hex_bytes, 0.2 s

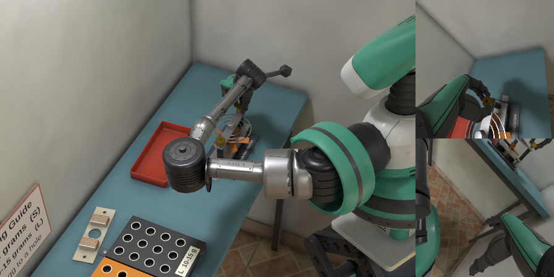R 466 1430 1321, 0 100 1, -99 0 17, 96, tips 15 -12 123, 21 106 124, 4 106 125, -12 107 122, -28 104 102. L 93 1202 1360, 0 100 0, 29 0 -96, 18, tips 15 -30 125, 24 -64 125, 6 -62 125, -10 -41 56, -22 -42 51. Base. Camera 2123, 0 70 71, 100 0 0

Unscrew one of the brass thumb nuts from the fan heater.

8008008008008008000008008008008008008008008008008008008008008008007FF8057FE80A8002E9F747F683481B7FF7F180E8087EC8117F57EC7FB800800800800800800
